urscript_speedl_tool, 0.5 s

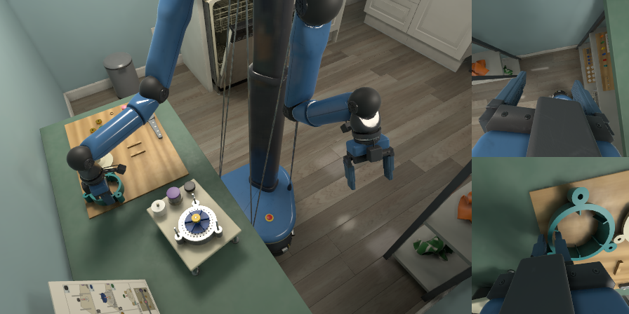R -481 889 551, 0 100 0, -49 0 87, 21. L 344 692 474, 22 88 -42, -97 15 -19, 94. Base. Camera 930, -3 78 63, 100 4 0

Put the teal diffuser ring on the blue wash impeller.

speedl(in_tool([-0.001, -0.001, -0.009, 0.00, 0.00, 0.00]), a=5) # right
rq_move(255) # right
speedl(in_tool([0.000, 0.000, 0.000, 0.00, 0.00, 0.00]), a=5) # left
rq_move(0) # left
set_base([0.000, 0.000, 0.000])
